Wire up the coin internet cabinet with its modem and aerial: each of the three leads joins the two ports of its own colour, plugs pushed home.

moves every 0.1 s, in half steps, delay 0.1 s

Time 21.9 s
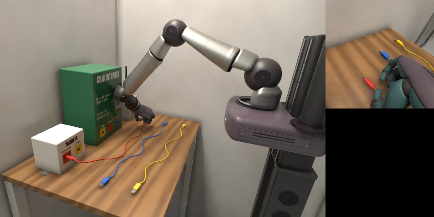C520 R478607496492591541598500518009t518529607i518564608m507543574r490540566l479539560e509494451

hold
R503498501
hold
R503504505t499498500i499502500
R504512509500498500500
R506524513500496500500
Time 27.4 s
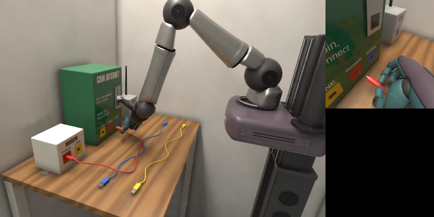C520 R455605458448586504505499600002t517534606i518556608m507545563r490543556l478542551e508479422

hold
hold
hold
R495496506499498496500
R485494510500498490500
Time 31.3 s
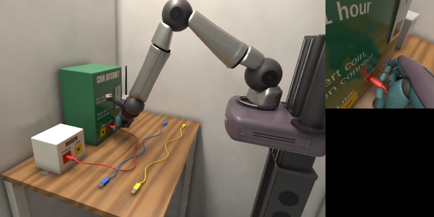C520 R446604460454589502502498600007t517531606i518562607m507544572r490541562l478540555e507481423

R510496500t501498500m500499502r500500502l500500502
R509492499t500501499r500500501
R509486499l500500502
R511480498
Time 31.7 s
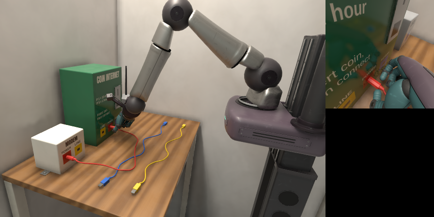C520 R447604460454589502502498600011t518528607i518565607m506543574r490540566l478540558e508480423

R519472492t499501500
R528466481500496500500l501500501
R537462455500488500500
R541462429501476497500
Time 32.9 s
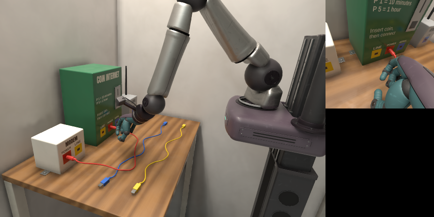C520 R458596421462591484457498590010t517529607i518565607m506543574r490540566l479539559e517467412

R515518373501452497500
R513528374499452496500
R514542382499456496500
R511550393499460496500
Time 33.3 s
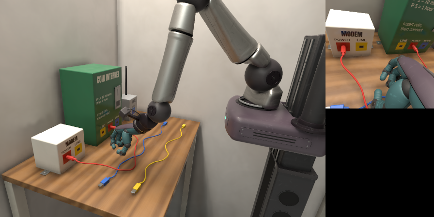C520 R460599400470592476435499576010t517529607i518565607m506543574r490540566l479539559e516468406

R510548416501468497500
R510538440501476497500
R506524467
R504510485
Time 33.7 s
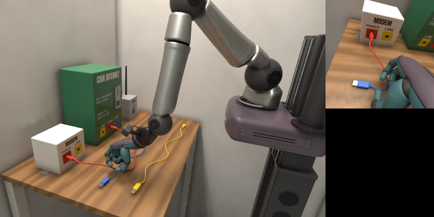C520 R462607386476593471423500563010t517529607i518565607m506543574r490540566l479539559e513474402

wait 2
R503498501
hold
R498504501500498500500
R491512501498496501500
R482522502498494501500
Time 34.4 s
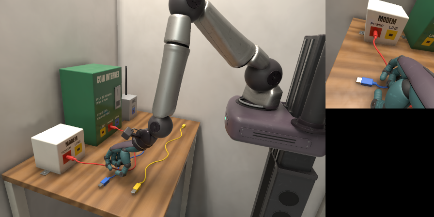C520 R462608385477593471422500562010t517529607i518565607m506543574r490540566l479539559e512476401

R478530503498492501500
R482534502
R488532503
R495524503501498502500
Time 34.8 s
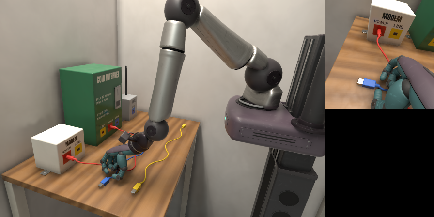C520 R459612385478593469419500559010t517529607i518565607m506543574r490540566l479539559e509480403

R498514501
hold
hold
Rt500504500i500495500
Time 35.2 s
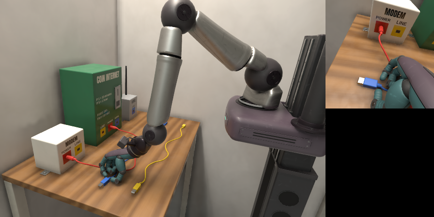C520 R458615385478593470419499558010t517530606i518565607m506543574r490540566l479539559e507483403

hold
hold
Rt500502500i501495500
Rt500502500
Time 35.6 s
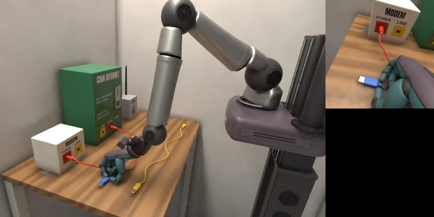C520 R458615385478593470419499558004t518533606i518561608m506543574r490540566l479539559e507483403

Rt500498500i501495500
Ri500495500
R504500502t500501500i500499499
Rt500507498i501495497m500500498r500500498l500500499
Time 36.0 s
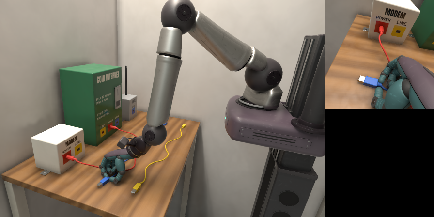C520 R457615385477593470419499558002t518532606i519556608m506543574r490540566l479539559e507484403

Rt501512495i502491494m500500497r500500497l500500497
Rt501513494i502489494m500500497
Rm500500497r500500497l501500498
Rt501510495i501493497m500500497r500500497l501501498
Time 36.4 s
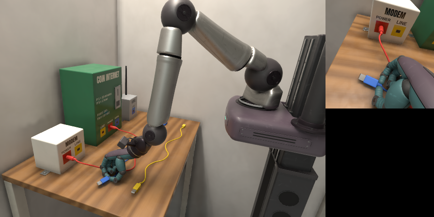C520 R458615385478593470419499558000t518535606i520552605m507543571r490540563l479540557e507484403

Rt501512494i501492496m500500497l501501498
Ri501491496m500500497r500500497l500500498
Rm500500497l500500498
R501498502t501512494m500500497r500501497l500500498
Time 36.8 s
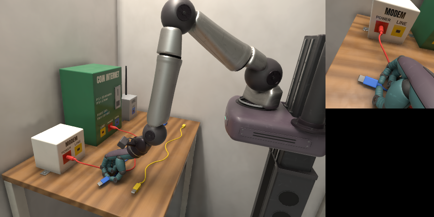C520 R458615385478593470419499558000t518536606i519552606m507543568r490540560l479540554e507483403

R502486506499502498500
R503470512497504499500t501513493m500501498r500501498l500501498
R504442527497510499500t501511494i501492496m500501498r500501498
R505420540496518501500t501508496i501495498m500501498
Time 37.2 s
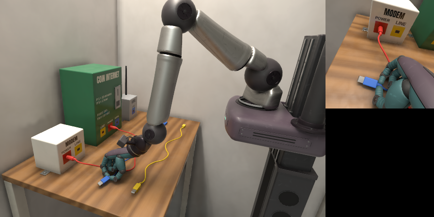C520 R458614386478593470419500559000t518536606i520552606m507544565r490541558l479541552e508482403

R507414563494528499500t501506497i500496499r500501499l500501499
R512424584493538497500m500501499r499502499
R515450599491544497500
R515472604489548495500t501507497i500495498
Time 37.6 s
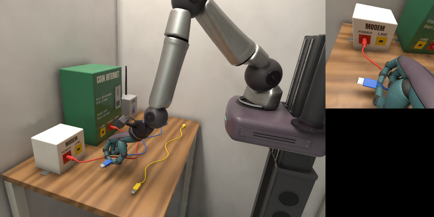C520 R458602394474592470428502569000t517536607i520553607m507545563r490542556l478542551e514470406

R515488606489548495500
R515496606489548495500
R516498608491548497500
R516498608491550497500
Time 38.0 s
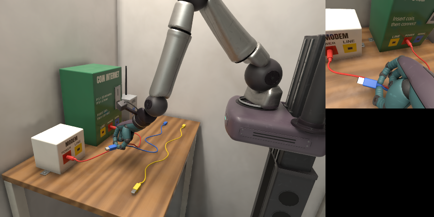C520 R460598411469591472448508585000t517536607i520553608m507545562r490543555l478542550e517466412

R516498608491550497500
R515498606491548497500
R515500606491548497500
R515500606491548497500
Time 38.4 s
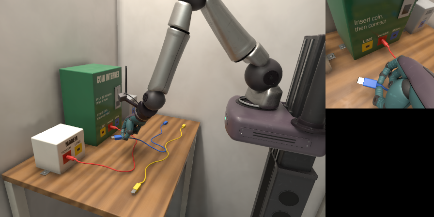C520 R462598428463590476474514595000t517536607i520553608m507545562r490543555l478542550e518465416

R513502607489550495500
R511504609489550495500
R509510608489548495500
R502518610491548497500
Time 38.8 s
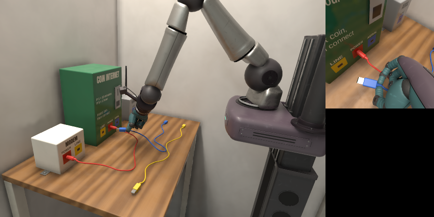C520 R463598446460590482501520598000t517536607i520553608m507545562r490543555l478542550e518466421

R497528602491544497500
R492532591493540497500
R491532572493530497500
R491524554496522498500
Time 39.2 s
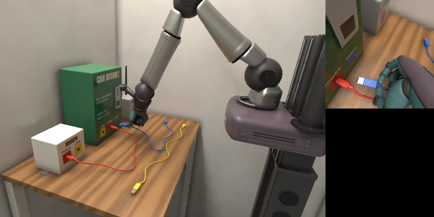C520 R463602463458590488526525593000t517536607i520553608m507545562r490543555l478542550e516470432

R495514532497514499500
R499506516
hold
hold
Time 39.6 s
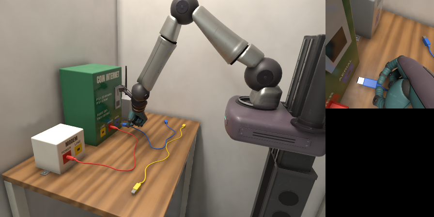C520 R461606470457590490535527590000t517536607i520553608m507545562r490543555l478542550e514474439

hold
R495498503504504502500
R489496505511510505500
R483496507513512505500
R481496508515512504500
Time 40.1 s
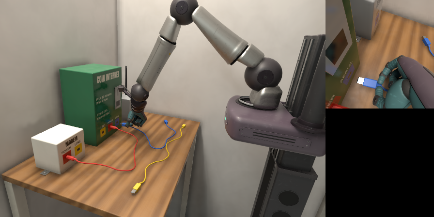C520 R461606470456590493537525589000t517536607i520553608m507545562r490543555l478542550e514475438

R481496508509510503500
R484498509
R487498506
R491498504
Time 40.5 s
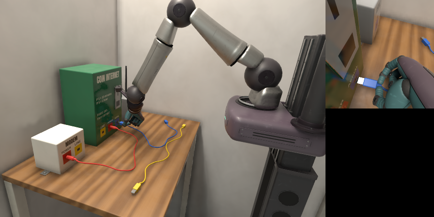C520 R457605472454589501542521589000t517536607i520553608m507545562r490543555l478542550e511477434

R493498505
R495496503
R494496502
R493494500501500502500t502508496i501493497
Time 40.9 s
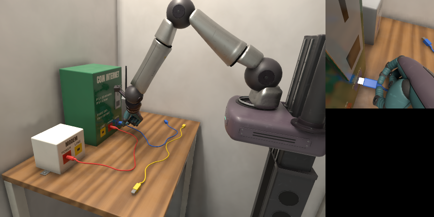C520 R456605472455589501542520588000t516536607i520553608m507545562r490543555l478542550e511478435

R490494500t502510495i501492496
R490492500t502511494i501491495
Rt502512494i500490494
R493494500t502513493i501489493
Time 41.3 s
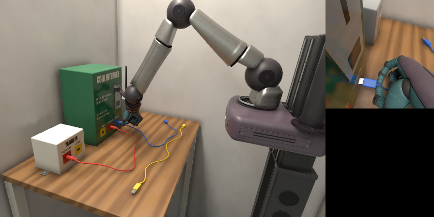C520 R455605472454589502542520588000t517536607i521553608m507545562r490543555l478542550e511478435

Ri503488493
R497498499499500503500
hold
R497498499
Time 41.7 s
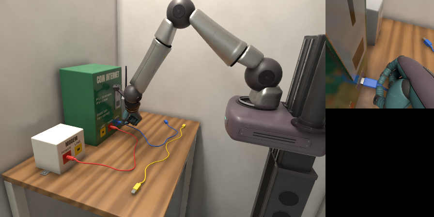C520 R455604472454589502542520588000t516537607i519553608m507545562r490543555l478542550e511478435

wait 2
R494496502
R489496502501498502500
R487496502502498503500
R482496502
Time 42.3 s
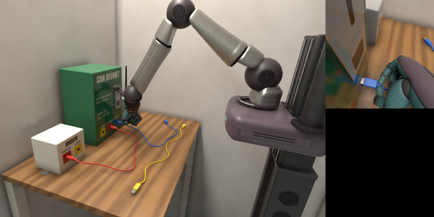C520 R454604472453588502542520588000t516537607i519553608m507545562r490543555l478542550e511478435

R479496502501500504500
R478494503501500504500
R475494503
R473494504
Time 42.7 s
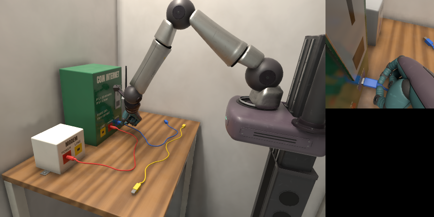C520 R454605472452588503542520588000t516537607i519553608m507545562r490543555l478542550e510479434

R473494504
hold
hold
R489496502
R497498502t502508495i501493495m500499503r500499502l501499502e500498493
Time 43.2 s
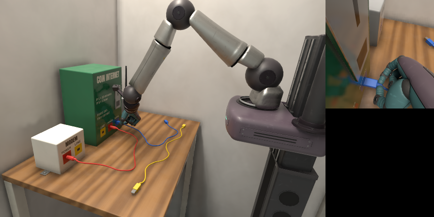C520 R453604473452588503542520588000t516537606i519553607m507545562r490543555l478542550e510479434

R501500502t502499499i500503499r500498506l501499503e500498490
R504500502t501493500i499510500m500499510r500499506l501497506
R507498503t501491501i498511501m500499506r500499508l501498507
R508498502t502491502i499509501
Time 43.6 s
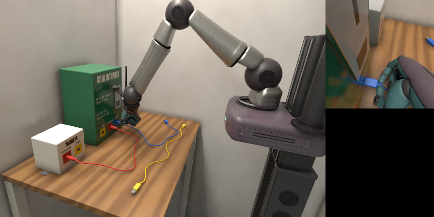C520 R453605473451587503542520589000t516536605i519557607m507544567r490541560l479540554e510479433

R507496500t502493502i499503501m500500502r500499503l500500503
R509494499t501498501m500500504
R509486499t500501500i500499500
R511480498
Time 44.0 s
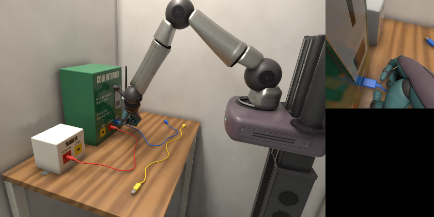C520 R454605473451587503542520589012t518527607i517565608m507543573r490540566l479539559e510478433

R519472496
R533468499500502500500
R559462508501506497500
R581462520504512495500
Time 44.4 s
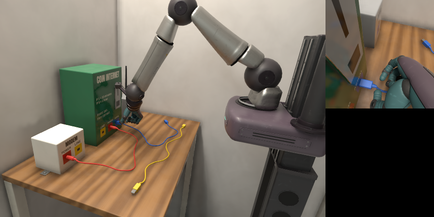C520 R456601472451587503542520589011t518528607i517565608m507543574r490540566l479539559e513474432

R599470539504518492500
R608482552505524489500
R612492564507526488500
R612498569507528488500e510492515
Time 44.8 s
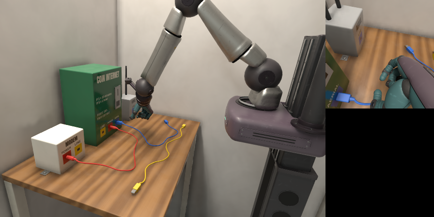C520 R470596477455589508550517585011t518528607i517565608m507543574r490540566l479539559e518468433

R612502571508528487500
R609506571507528488500
R608518569507528488500
R606530570507528488500
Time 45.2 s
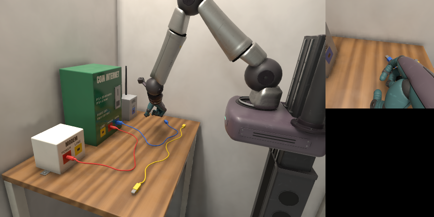C520 R488596489463591518563510577011t518528607i517565608m507543574r490540566l479539559e519467435

R597542564507526488500
R587550557507524488500
R568548543504518492500
R550542531504512495500
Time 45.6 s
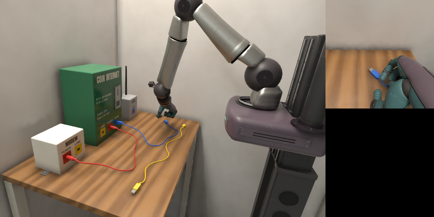C520 R504602500472592526574503567011t518528607i517565608m507543575r490540566l479539559e517472441

R528526517
R515514507502504499500
hold
R503500501
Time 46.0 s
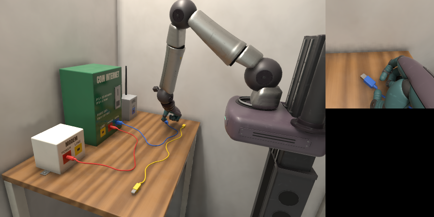C520 R510608504476593529578501563011t518528607i517565608m507543575r490540566l479539559e514478443

hold
hold
R501502502500504500500
R501504502500512500500
R501510504499522498500
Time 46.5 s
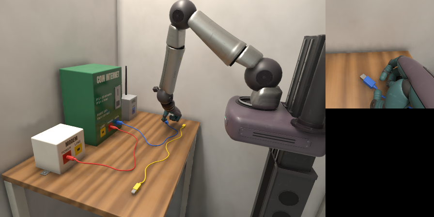C520 R511608504476593529578500562011t518528607i517565608m507543575r490540566l479539559e514478444

R501516504499530498500
R501524504499534498500
R501528504500534500500
R502530503500526500500
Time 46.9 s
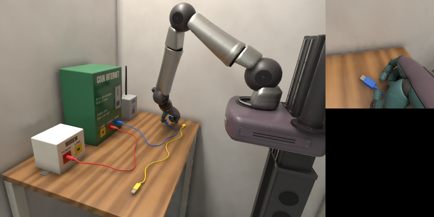C520 R511610505481593532586500551011t518528607i517565608m507543575r490540566l479539559e514480448

R504528502500516500500e489532512
R504520502e491522504
Re493512500
hold
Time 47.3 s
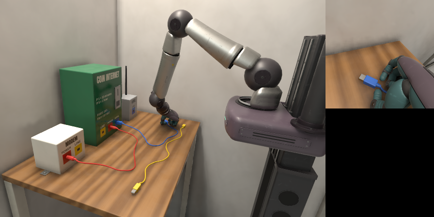C520 R511615505485593534592500540011t518528607i517565608m507543575r490540566l479539559e513485451

Rt500505500i501495500
hold
Ri501495500
Ri500495500
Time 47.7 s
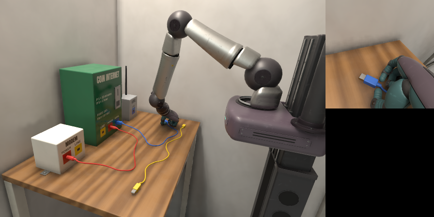C520 R511615505485593534592500540006t518532607i518561608m507543575r490540566l479539559e512486451

Rt499502500i500495500
Rt499502500i500495500
Rt500503500i501495500
Rt500501498i501498498m500500499
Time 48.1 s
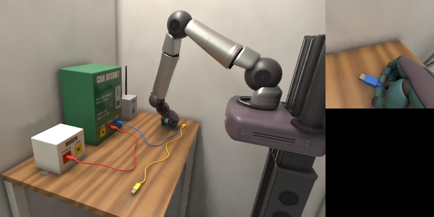C520 R511615505485593534592500540001t518534607i518556608m507543575r490540566l479539559e513486451

Rt500506496i501494495m500500497r500500498l500500498
Rt501511494i502489493r500500497l501500497
Rt500507497i501493497m500500497
Rt501504499i501495499m500500497r500500497l501501497
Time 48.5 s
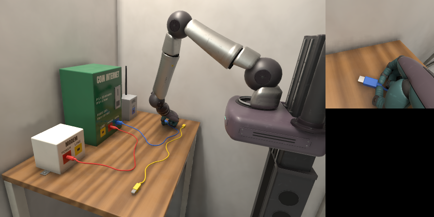C520 R511615505485593534592500540000t518536605i519553606m507544572r490540564l479539558e512486451

Rm500500497r500500497
Rt501505498m500500497l500500498
Rm500500497r500501497l500500498
hold
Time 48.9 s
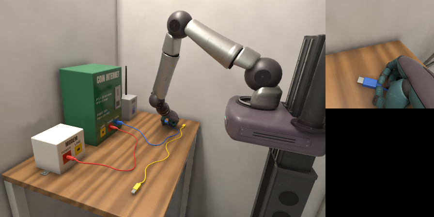C520 R511615505485593534592500540000t518536606i519553608m507544569r490540561l479540555e512486451

Rm500500497r500501497l500501498
hold
Rm500500497r500501498l500501498
R502500499
hold
Rm500501499r500501499
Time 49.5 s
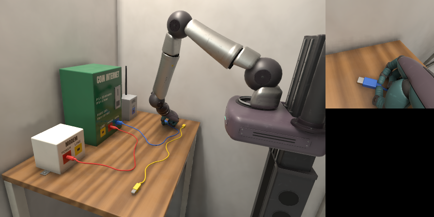C520 R511615505485593534592500540000t518536606i519553608m507544563r490542557l478541551e512486451

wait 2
R497486499500498500500
R491470501500494500500
R480440506501488502500
R468420510501480502500
